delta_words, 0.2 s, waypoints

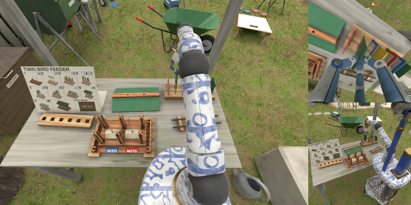R 145 586 658, 0 100 1, 100 0 -1, 0, tips 0 -10 147, 5 4 146, -5 4 146. Base. Head 0 54. Camera 1593, 0 81 59, 100 0 0

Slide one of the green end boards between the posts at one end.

R left 21 up 55 near 16 tipaway 0 open 10t500518490i481488485m519488485 B500500500 E500500
